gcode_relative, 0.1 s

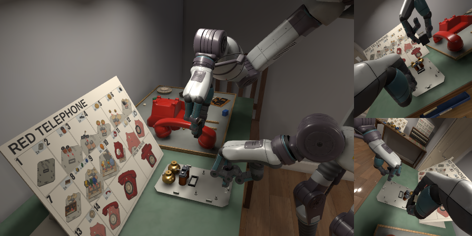R 636 -90 144, 3 4 -100, 74 67 4, 14, tips 23 34 153, 24 82 155, 9 56 79. L 624 79 60, 20 -16 -97, -75 60 -26, 0, tips 29 -54 100, 26 -59 153, 8 -54 93. Base. Camera 924 523 503, -31 -84 -44, -94 34 1

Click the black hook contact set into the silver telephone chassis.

T1 G91 G1 X10.0 Y18.1 Z-10.8 A-0.1 B0.2 C2.3 S0.5
